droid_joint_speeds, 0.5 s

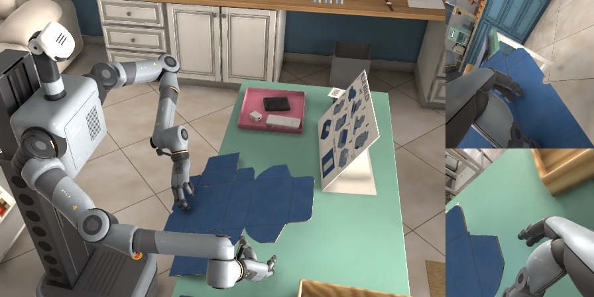R joints 58 39 -34 44 103 -65 43, 745 -197 852, -16 93 -33, 81 -7 -58, 96, tips 17 -11 122, 29 104 124, 6 104 125, -13 40 67. L joints 48 68 -79 133 35 -33 3, 450 33 781, 38 -3 -93, -8 99 -7, 77, tips 16 0 123, 28 -93 125, 6 -93 125, -13 -41 67. Torso joints 556. Base. Camera 880 -1078 1985, -20 74 -64, 97 24 -2

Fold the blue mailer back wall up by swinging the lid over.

[-0.03, 0.00, -0.02, 0.11, -0.02, 0.05, 0.08, 0.00, 0.000, 0.000, 0.000, 0.000, 0.000, 0.000, 0.000, 0.000, 0.000, 0.000, 0.000, 0.000, 0.00, 0.00, 0.00, 0.00, 0.00, 0.00, 0.00, 0.19, 0.001, 0.002, 0.000, 0.000, 0.000, 0.000, 0.000, -0.002, 0.000, 0.000, 0.000, 0.000, 0.000, 0.000, 0.000, 0.000]
